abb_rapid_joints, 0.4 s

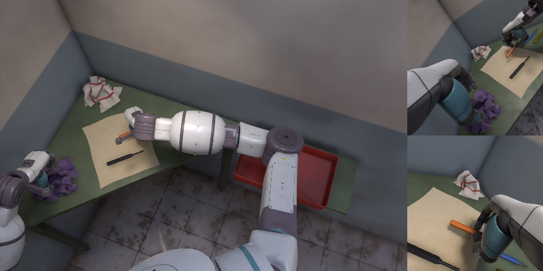R joints 87 38 -73 104 36 -73 68, 775 -70 51, 1 8 -100, 100 -1 1, 0, tips 24 44 133, 27 71 135, 9 55 79. L joints 56 41 -15 125 48 -96 19, 653 240 184, 0 0 -100, -94 34 0, 60, tips 21 -18 153, 30 -98 155, 6 -99 154. Torso joints 453. Base. Camera 111 -87 1286, 40 -16 -90, -38 -92 0
T_ROB_R: MoveAbsJ [87.4,38.5,-73.4,104.5,36.1,-73.4,67.9], vmax, fine, tool0;
T_ROB_R: g_MoveTo 0.0;
T_ROB_R: Set_thumb [24.1,44.0,133.4];
T_ROB_R: Set_index [27.0,71.5,135.1];
T_ROB_R: Set_middle [8.8,55.3,78.7];
T_ROB_L: MoveAbsJ [55.6,41.3,-15.1,124.6,48.3,-95.5,18.6], vmax, fine, tool0;
T_ROB_L: g_MoveTo 59.9;
T_ROB_L: Set_thumb [21.5,-18.1,153.2];
T_ROB_L: Set_index [29.6,-98.0,154.5];
T_ROB_L: Set_middle [6.0,-98.7,154.5];
Set_torso [453.4];
Set_base [0.0,0.0,0.0];

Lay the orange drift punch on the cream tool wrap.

T_ROB_R: MoveAbsJ [86.6,35.1,-74.8,107.3,32.9,-77.1,72.9], vmax, fine, tool0;
T_ROB_R: Set_thumb [24.3,46.9,131.5];
T_ROB_R: Set_index [27.6,68.2,133.3];
T_ROB_R: Set_middle [8.8,55.3,78.6];
T_ROB_L: MoveAbsJ [55.7,41.3,-15.1,124.7,48.3,-95.6,18.6], vmax, fine, tool0;
T_ROB_L: Set_thumb [21.3,-18.8,153.2];
T_ROB_L: Set_middle [6.0,-98.9,154.4];
Set_base [-0.1,0.1,0.0];
